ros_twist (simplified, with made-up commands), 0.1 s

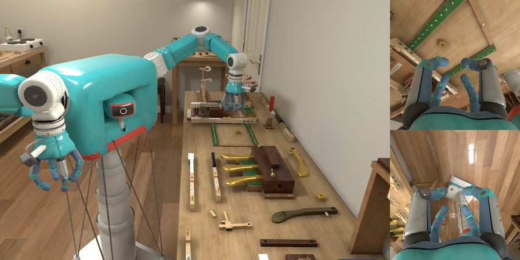R 304 -439 1069, -1 0 -100, -94 35 1, 42, tips 0 -27 123, 27 0 123, 0 28 123, -27 0 123. L 372 432 994, -1 2 -100, 61 -79 -2, 36, tips 0 25 123, 25 0 123, 0 -24 123, -25 0 123. Base. Camera 845 -792 1460, -44 80 -41, 87 49 2

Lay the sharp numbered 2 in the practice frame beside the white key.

right_twist: {linear: {x: 0.000, y: 0.000, z: 0.000}, angular: {x: 0.00, y: 0.00, z: 0.00}}
right_gripper: {position: 0.042}
right_thumb: {thumb_x: 0.000, thumb_y: 0.000, thumb_z: 0.000}
right_index: {index_x: 0.000, index_y: 0.000, index_z: 0.000}
right_middle: {middle_x: 0.000, middle_y: 0.000, middle_z: 0.000}
right_ring: {ring_x: 0.000, ring_y: 0.000, ring_z: 0.000}
left_twist: {linear: {x: 0.078, y: -0.269, z: -0.004}, angular: {x: 0.02, y: -0.03, z: -0.50}}
left_gripper: {position: 0.036}
left_thumb: {thumb_x: 0.000, thumb_y: 0.000, thumb_z: 0.000}
left_index: {index_x: 0.000, index_y: 0.000, index_z: 0.000}
left_middle: {middle_x: 0.000, middle_y: 0.000, middle_z: 0.000}
left_ring: {ring_x: 0.000, ring_y: 0.000, ring_z: 0.000}
cmd_vel: {linear: {x: 0.000, y: 0.000}, angular: {z: 0.00}}
